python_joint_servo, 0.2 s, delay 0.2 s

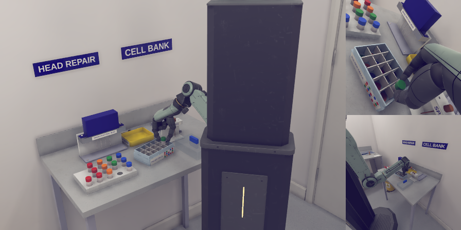R joints -42 2 109 30 -84 -46, 343 388 69, -1 4 -100, -3 100 4, 13, tips 19 33 148, 20 77 150, 8 54 76, -14 51 68. Torso joints 697. Base. Camera -1081 -27 821, 89 23 -40, 23 -97 -4
arm.servo_j([-0.725, 0.039, 1.898, 0.520, -1.473, -0.800])
arm.gripper.move(0.013)
arm.move_thumb(0.019, 0.033, 0.148)
arm.move_index(0.020, 0.077, 0.150)
arm.move_middle(0.008, 0.054, 0.076)
arm.move_ring(-0.014, 0.051, 0.068)
torso.move(0.697)
base.move(0.000, 0.000, 0.000)

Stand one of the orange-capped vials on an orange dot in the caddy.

arm.gripper.move(0.028)
arm.move_thumb(0.019, 0.023, 0.149)
arm.move_index(0.019, 0.088, 0.150)
arm.move_middle(0.007, 0.053, 0.088)
arm.move_ring(-0.014, 0.048, 0.079)
